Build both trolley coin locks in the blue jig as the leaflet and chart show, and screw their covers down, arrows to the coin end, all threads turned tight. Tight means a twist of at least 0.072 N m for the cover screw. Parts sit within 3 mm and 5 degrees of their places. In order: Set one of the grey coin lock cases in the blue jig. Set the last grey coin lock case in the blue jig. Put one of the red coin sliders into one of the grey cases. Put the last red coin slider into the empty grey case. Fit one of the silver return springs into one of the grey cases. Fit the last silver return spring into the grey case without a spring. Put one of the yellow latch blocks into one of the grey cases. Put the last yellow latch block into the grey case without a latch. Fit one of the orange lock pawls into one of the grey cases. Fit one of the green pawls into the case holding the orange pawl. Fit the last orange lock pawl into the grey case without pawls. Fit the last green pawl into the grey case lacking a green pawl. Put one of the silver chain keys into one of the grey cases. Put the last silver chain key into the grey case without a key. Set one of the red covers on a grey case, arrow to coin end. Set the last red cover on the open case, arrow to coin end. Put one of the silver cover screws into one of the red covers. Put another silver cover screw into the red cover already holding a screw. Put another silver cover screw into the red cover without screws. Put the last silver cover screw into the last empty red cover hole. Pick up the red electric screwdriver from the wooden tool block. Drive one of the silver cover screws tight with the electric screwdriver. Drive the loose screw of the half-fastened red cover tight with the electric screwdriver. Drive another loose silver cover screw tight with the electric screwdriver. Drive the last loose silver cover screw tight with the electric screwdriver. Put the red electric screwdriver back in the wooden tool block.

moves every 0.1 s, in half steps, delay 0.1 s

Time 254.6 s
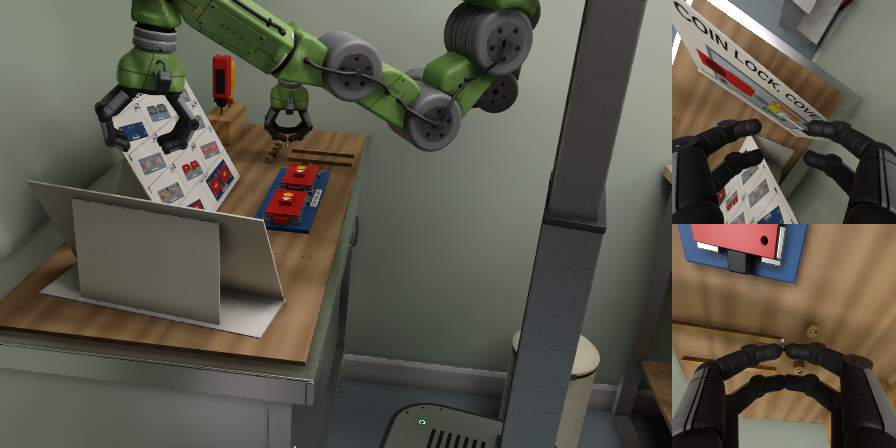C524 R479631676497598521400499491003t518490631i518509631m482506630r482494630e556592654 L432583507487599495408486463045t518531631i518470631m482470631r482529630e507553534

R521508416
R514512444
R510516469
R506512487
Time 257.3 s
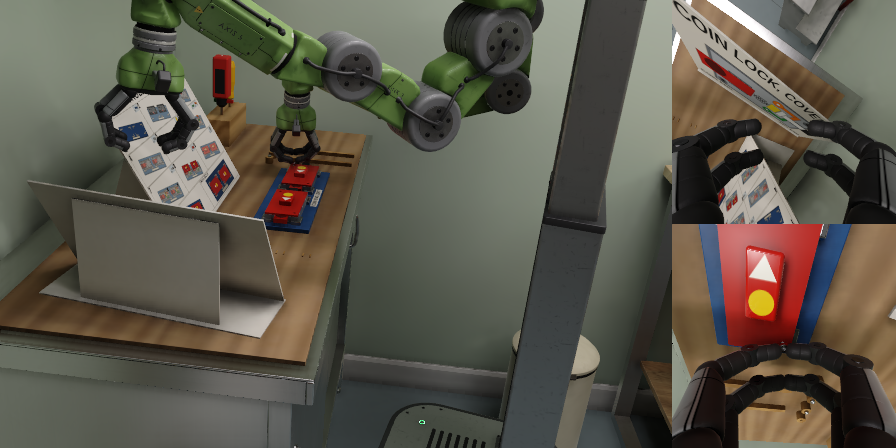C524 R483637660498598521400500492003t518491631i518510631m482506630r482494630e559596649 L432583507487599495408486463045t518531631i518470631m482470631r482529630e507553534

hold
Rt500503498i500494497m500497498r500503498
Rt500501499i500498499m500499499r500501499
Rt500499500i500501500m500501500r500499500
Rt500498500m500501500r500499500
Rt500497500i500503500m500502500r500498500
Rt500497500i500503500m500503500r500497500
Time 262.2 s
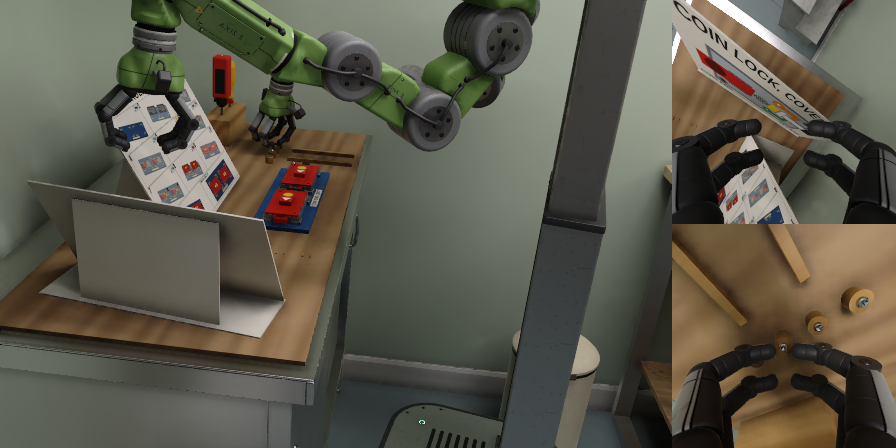C524 R466642702484598514435500424014t518485631i518515630m482515631r482485631e548591668 L432583507487599495408486463045t518531631i518470631m482470631r482529630e507553534

hold
Rt500506500i500495500m500495500r500505500
hold
R503498501497500499500m500495500r500505500
Rt500504500i500495500m500495500r500505500e498478501
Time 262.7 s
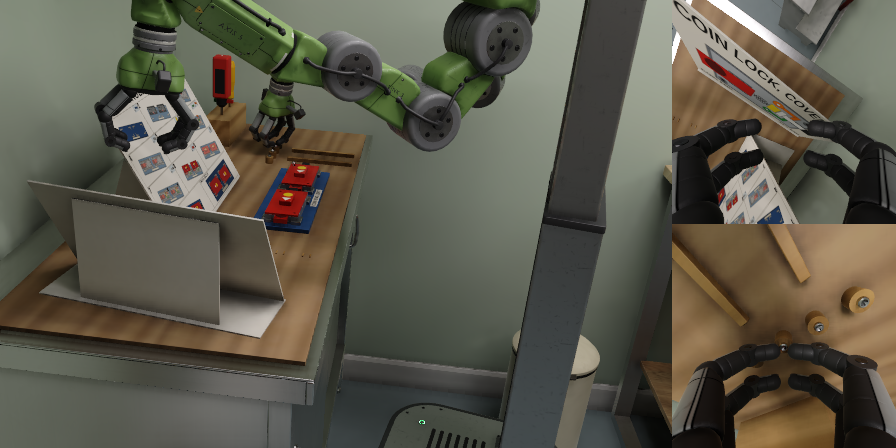C524 R466642702484598514435500424005t518490631i518511630m482511631r482489631e548591668 L432583507487599495408486463045t518531631i518470631m482470631r482529630e507553534

R503498501500500500500t500504500i500495500m500495500r500505500
Rt500499500i500499500m500495500r500505500e499488498 Le496502501
Rt500501498i500497497m500498498r500501498
Rt500503496i500494495m500496496r500504496
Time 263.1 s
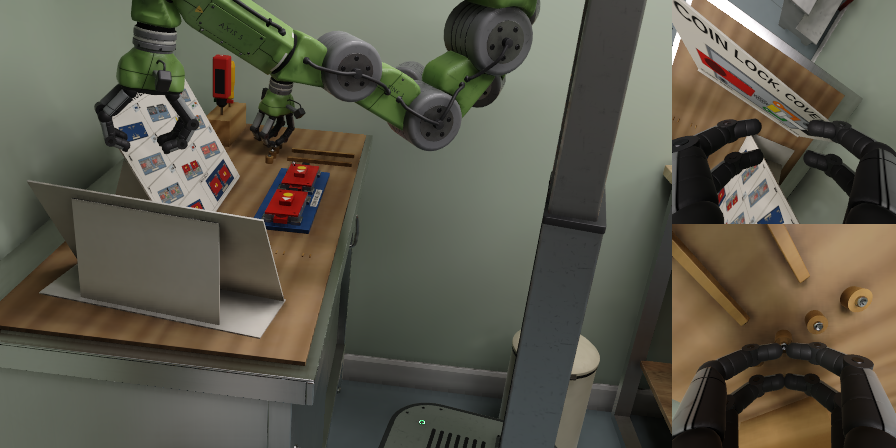C524 R466641702485598513435500424003t518491631i518510631m482507631r482493631e548589668 L432583507487599495408486463045t518531631i518470631m482470631r482529630e507553534

Rt500504497i500494496
Ri500493497m500496498r500505498
Rm500496498
hold
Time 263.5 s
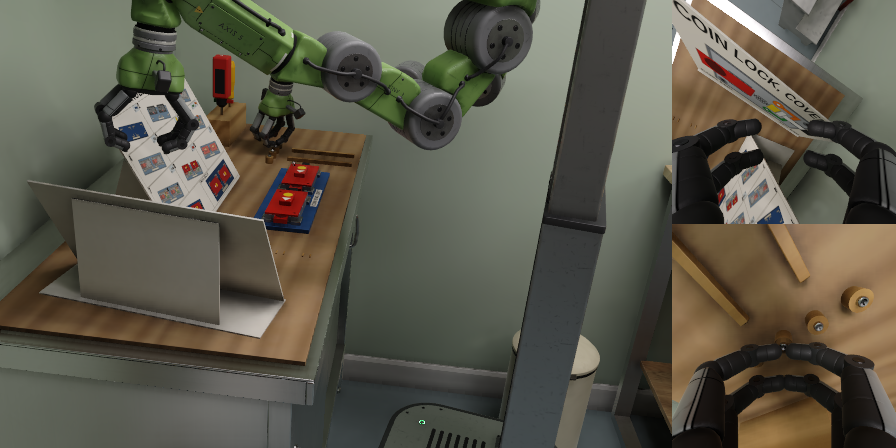C524 R466642702485598513435500424003t518491631i518510631m482506629r482494629e548589668 L432583507487599495408486463045t518531631i518470631m482470631r482529630e507553534

R504492501
R504484501
R502478499500498500500
R503474497500494500500
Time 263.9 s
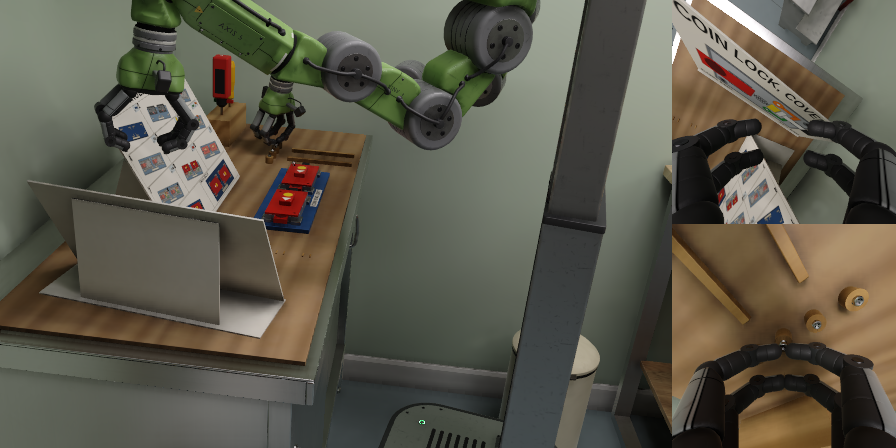C524 R466640702485598513435500424003t518491631i518510631m482506629r482494630e548589668 L432583507487599495408486463045t518531631i518470631m482470631r482529630e507553534

R504460488499484498500
R509450471501472496500
R517452439500454494500
R524462411499440490500
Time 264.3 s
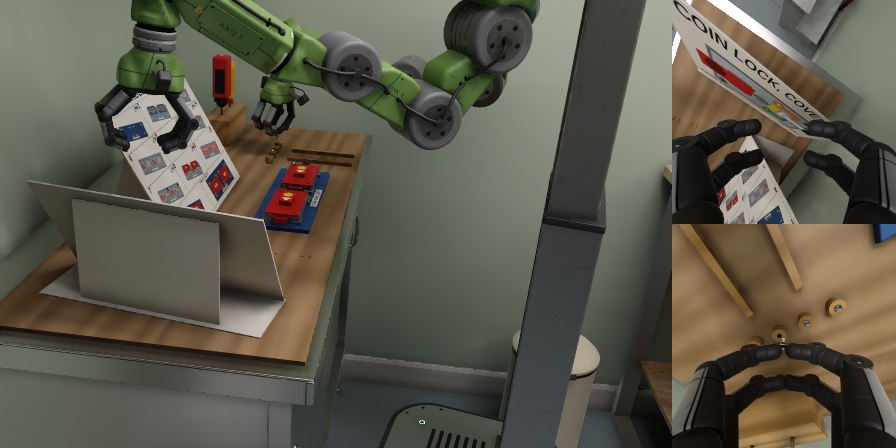C524 R467631696485598511452502412003t518491631i518510631m482506629r482494630e549585666 L432583507487599495408486463045t518531631i518470631m482470631r482529630e507553534

R528478393497428491500
R531490388497420491500
R532500387495418493500
R533500389495416493500
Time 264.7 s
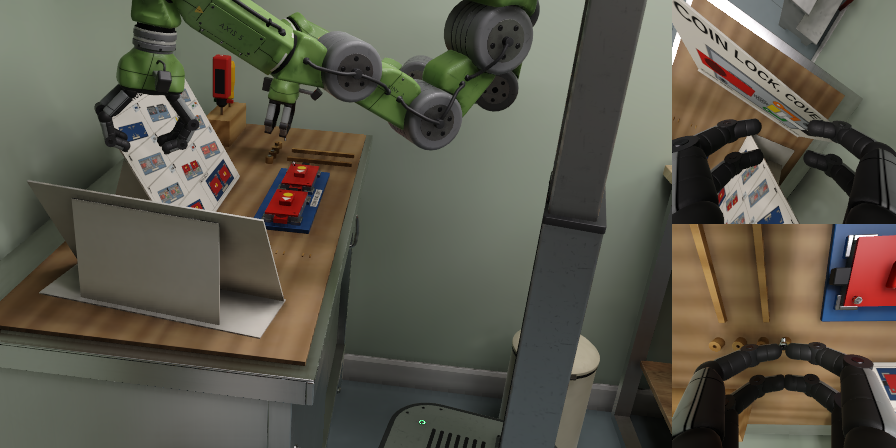C524 R473628673487599502503502400003t518491631i518510631m482506629r482494630e555584658 L432583507487599495408486463045t518531631i518470631m482470631r482529630e507553534

R536502390494416496500
R537500394493418498500
R541500392492418503500e529510473
R542498390492418503500e525514474
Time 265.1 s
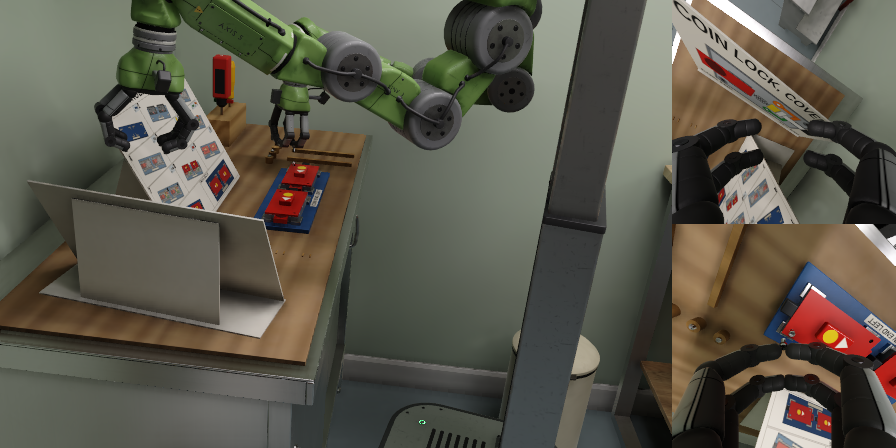C524 R480628650490599492558499418003t518491631i518510631m482506629r482494630e562585652 L432583507487599495408486463045t518531631i518470631m482470631r482529630e507553534

R544502389493420505500e522522473 Le497500499
R543502392491426505500e523518475 Le498496501
R539512406493440505500
R530518428493456505500
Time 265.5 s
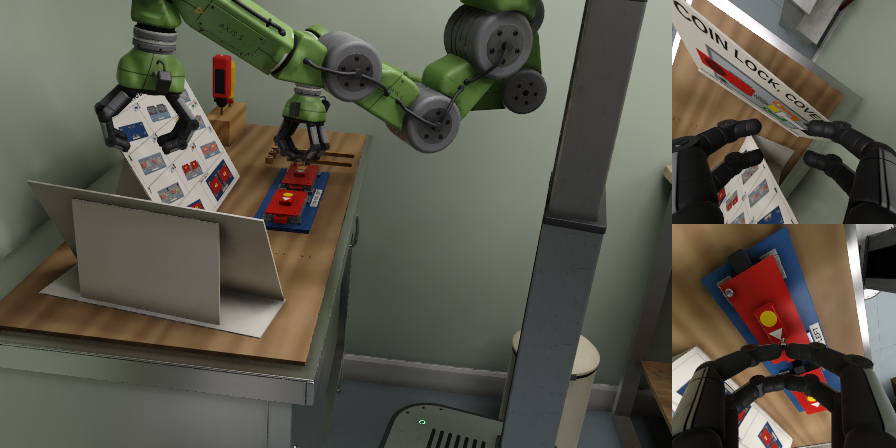C524 R489629628493598483590499457003t518491631i518510631m482506629r482494630e567588647 L432583507487599495408486463045t518531631i518470631m482470631r482529630e507552534

R520528459495474504500
R510528481497486503500
R505518496
hold
